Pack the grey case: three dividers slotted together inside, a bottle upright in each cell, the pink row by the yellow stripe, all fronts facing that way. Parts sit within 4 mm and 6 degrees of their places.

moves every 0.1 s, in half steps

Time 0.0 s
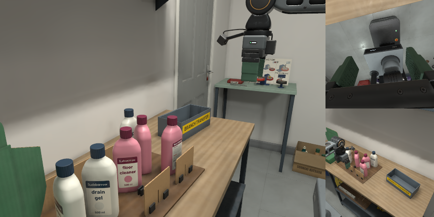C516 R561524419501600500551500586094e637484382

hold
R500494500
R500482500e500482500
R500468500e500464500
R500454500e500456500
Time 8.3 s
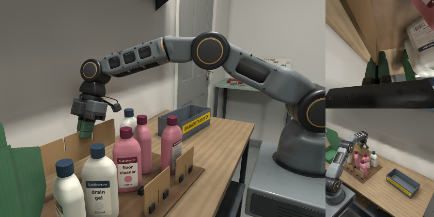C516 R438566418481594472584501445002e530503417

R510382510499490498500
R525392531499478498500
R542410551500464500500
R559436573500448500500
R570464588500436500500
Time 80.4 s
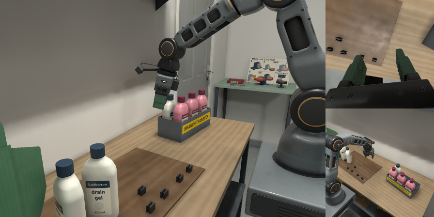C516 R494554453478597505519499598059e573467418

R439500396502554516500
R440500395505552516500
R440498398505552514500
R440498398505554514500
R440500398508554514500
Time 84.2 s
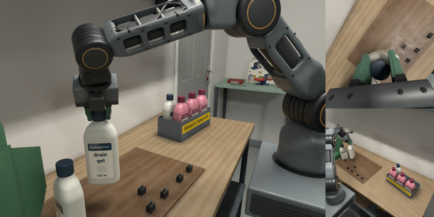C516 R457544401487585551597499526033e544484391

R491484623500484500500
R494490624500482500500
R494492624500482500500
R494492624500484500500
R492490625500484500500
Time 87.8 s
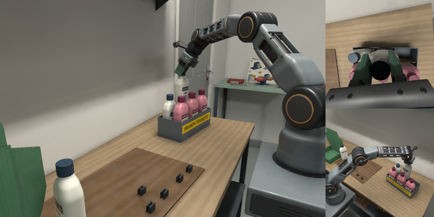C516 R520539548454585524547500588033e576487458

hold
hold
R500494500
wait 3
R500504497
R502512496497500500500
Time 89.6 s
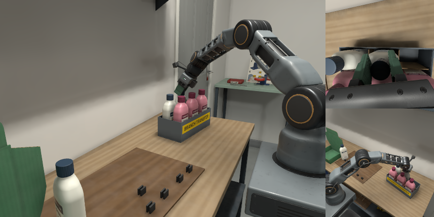C516 R520565548454586523547501588033e574493462

R502506499
R502504499500500500519
hold
R500502500
hold
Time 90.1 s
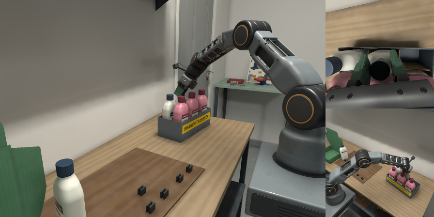C516 R520566548454586523547501588043e574493462

hold
hold
hold
hold
R500480500
R499458498500500500508
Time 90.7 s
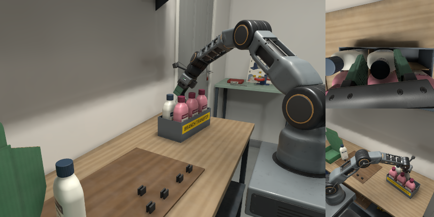C516 R520563548454586523547501588052e574493462

R492438489
R484432475
R473446453499496498500
R465466432498492497500
R458484409498488494500
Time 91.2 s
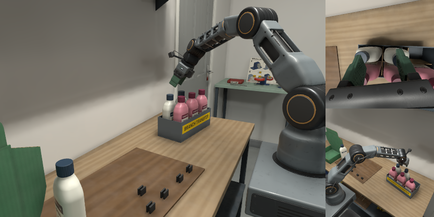C516 R513550536455587521543501590060e574484454

R455494394498484494500
R454500387498482494500
R455504384497480492500
R453504386497480492500
R453504386495480494500
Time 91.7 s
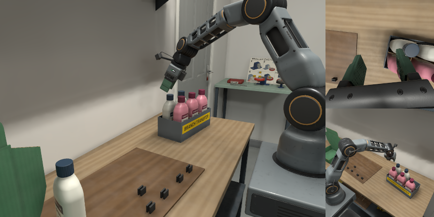C516 R501550505457590512528500596060e572474439

R455506384497480492500
R455506384497482492500
R452504384497482492500
R453504386497480492500
R456504386500480493500
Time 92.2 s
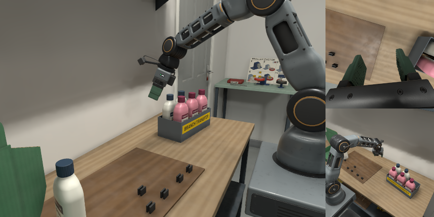C516 R490552478462592504512501599060e570470427

R456504386500480493500
R455504384500480493500
R454504387498482494500
R455502389498482494500
R456502386500480493500
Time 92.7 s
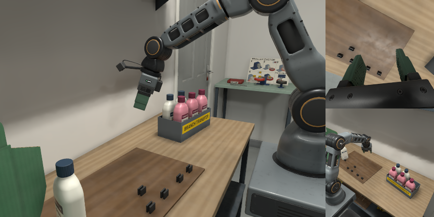C516 R477552444468595498493500600060e566469418

R453504386500480493500
R454506387500482493500
R454504387500482493500
R456504386500480493500
R456502386501480492500
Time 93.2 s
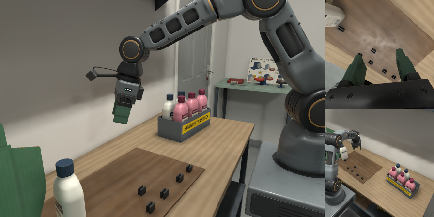C516 R465554413476597494475500597060e557473409

R454502387502480493500
R455504389501482494500
R455504389501482494500
R455504389502480493500
R455504389502480493500
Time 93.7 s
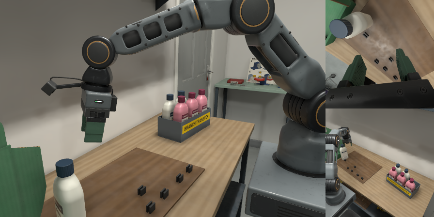C516 R453555383484598493459500591060e544482398

R460504398501484494500
R466502413502486496500
R473502433500488497500
R480502450500492497500
R488502474500496500500
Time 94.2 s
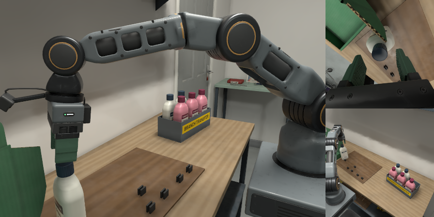C516 R446555365489599493450500586060e534497388

R497500492
hold
hold
R497514502
R498526504502498499500
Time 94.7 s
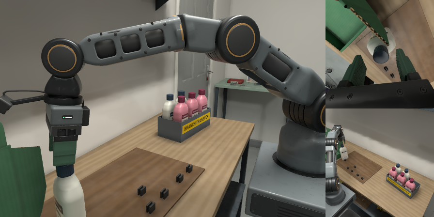C516 R446557364488599493449500586060e534497388

R498538504
R498540501500500500460
R498538501500500500460
R501530502500500500460
R501518502
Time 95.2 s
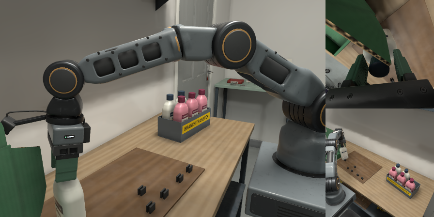C516 R445566364489599493448500586051e532500388

R500504500500500500460
R500500500500500500460
R500500500500500500466
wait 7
R500502503
hold
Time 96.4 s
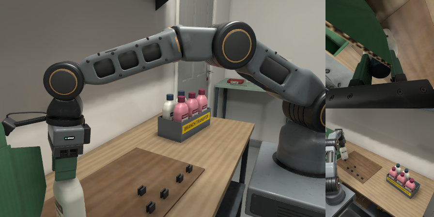C516 R445567364489599494448500586033e532500388

hold
hold
R500482500
R501458502
R504424505498498501500
R509406516498494501500
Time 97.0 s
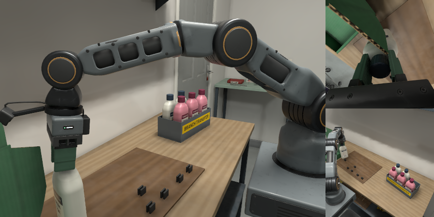C516 R446559365489599493448500585033e533498388

R520424537500484503500
R532458561501474502500
R546492583500464500500
R554512597500458500500
R560524605502456499500
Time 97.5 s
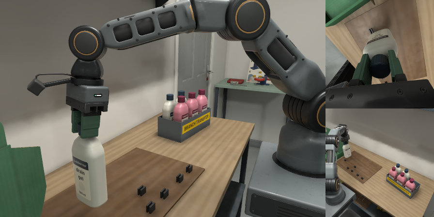C516 R455551382490599490428500569033e543484397

R559522603502454499500
R557522602502454499500
R555524599502456499500
R546522583502464499500
R532522561500474497500
